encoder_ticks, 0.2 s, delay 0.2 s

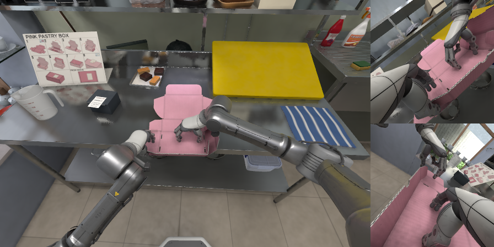R joints 42 34 -54 107 62 -63 -13, 564 -17 868, 1 0 -100, 19 98 0, 69, tips 12 8 134, 26 94 135, 7 93 135, -10 44 71. L joints 0 22 -34 130 -9 -70 33, 509 156 893, 29 -5 -96, -94 18 -29, 41, tips 14 -22 134, 26 -79 136, 7 -79 136, -11 -44 71. Torso joints 781. Base. Head 0 49. Camera 127 -1 1478, 66 0 -75, 0 -100 0
2526,2431,1433,3265,2751,1334,1900,69,12,8,134,26,94,135,7,93,135,-10,44,71,2051,2297,1660,3531,1949,1247,2418,41,14,-22,134,26,-79,136,7,-79,136,-11,-44,71,781,0,0,2048,2049,2602

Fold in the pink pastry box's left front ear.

2524,2424,1421,3246,2749,1333,1893,69,13,12,135,26,95,136,7,101,137,-10,44,71,2213,2225,1664,3450,2034,1016,2444,40,14,-23,134,26,-79,136,7,-79,136,-10,-43,71,780,0,0,2048,2051,2602
